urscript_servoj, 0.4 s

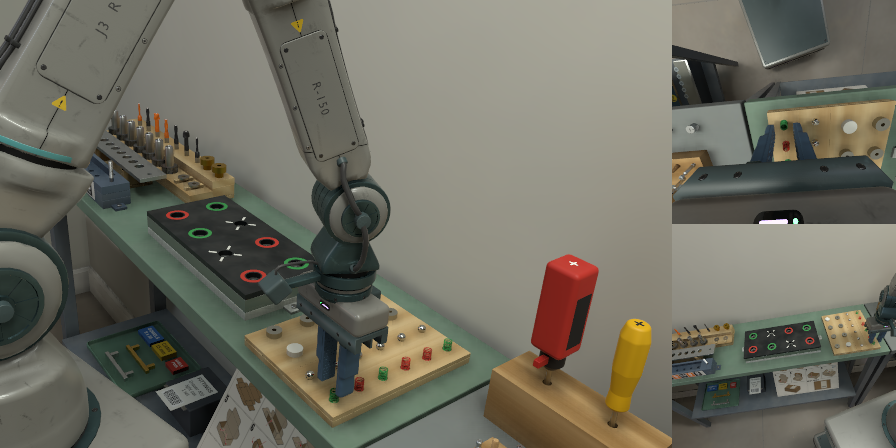R joints 12 26 -11 135 14 21 -22, 385 -129 50, 0 0 -100, 23 97 0, 26. Torso joints 531. Base. Camera -146 -526 552, 72 56 -42, 63 -77 6
servoj([0.2021, 0.4461, -0.1977, 2.3538, 0.2472, 0.3645, -0.3776])
rq_move(195)
set_torso([0.531])
set_base([0.000, 0.000, 0.0000])

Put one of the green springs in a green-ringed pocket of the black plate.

servoj([0.2201, 0.4777, -0.1779, 2.3546, 0.2621, 0.3301, -0.3920])
set_base([0.000, 0.000, -0.0001])
